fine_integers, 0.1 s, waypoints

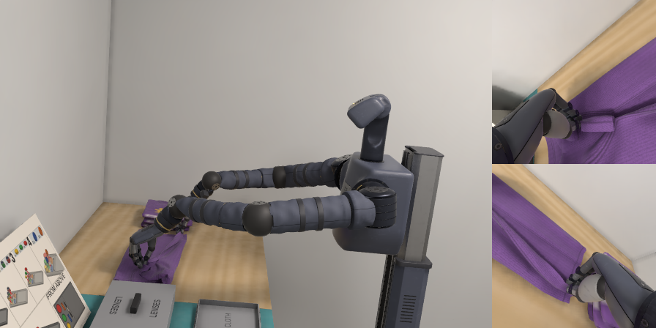R 660 -269 833, 0 0 -100, 100 2 0, 0, tips 15 39 125, 22 51 126, 5 51 126, -12 47 122, -28 49 109. L 735 73 837, 0 0 -100, -100 -2 0, 0, tips 14 -40 125, 23 -50 126, 4 -49 125, -13 -47 122, -27 -49 110. Base. Camera 464 1725 1536, -1 -98 -21, -100 -1 9
65967,-26924,83260,21965,22437,-22,0,1467,3901,12522,2211,5129,12597,469,5097,12577,-1231,4656,12194,-2788,4895,10903,73511,7316,83714,-22410,21954,31,0,1402,-4016,12459,2270,-5048,12577,427,-4945,12529,-1298,-4701,12195,-2718,-4868,10959,0,0,0

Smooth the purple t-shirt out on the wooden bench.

65751,-27007,83101,21941,22438,143,0,1950,7477,10740,1872,3108,11688,496,4119,12074,-1231,4649,12194,-2778,4891,10903,72542,7253,83642,-22405,21967,10,0,1959,-7355,10719,1830,-2977,11578,474,-4046,12020,-1298,-4695,12196,-2710,-4865,10960,0,0,-15
